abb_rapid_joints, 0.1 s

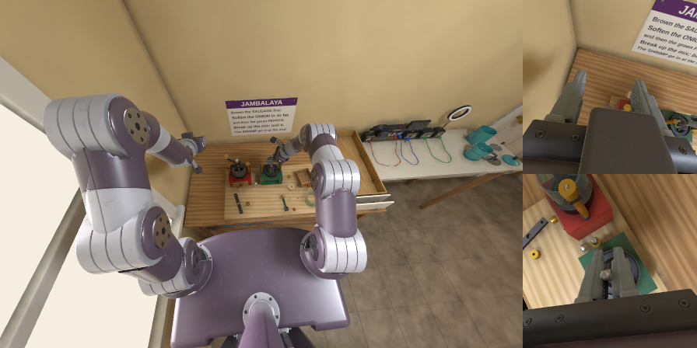R joints 5 62 27 61 65 38 52, 578 -109 1048, 22 54 -81, 93 -38 0, 12. L joints 3 10 28 119 0 -32 0, 536 215 1297, 82 5 -57, 6 -100 0, 60. Torso joints 979. Base. Camera 12 -7 1840, 52 -5 -85, -10 -100 0
T_ROB_R: MoveAbsJ [5.1,62.0,26.7,60.7,65.0,38.2,51.5], vmax, fine, tool0;
T_ROB_R: g_MoveTo 11.9;
T_ROB_L: MoveAbsJ [3.2,10.3,27.9,119.0,0.1,-32.5,-0.1], vmax, fine, tool0;
T_ROB_L: g_MoveTo 60.0;
Set_torso [978.6];
Set_base [0.0,0.0,0.0];

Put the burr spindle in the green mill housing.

T_ROB_R: MoveAbsJ [5.2,62.9,26.8,60.0,65.4,38.1,51.0], vmax, fine, tool0;
T_ROB_R: g_MoveTo 0.0;
Set_base [0.1,0.1,0.0];
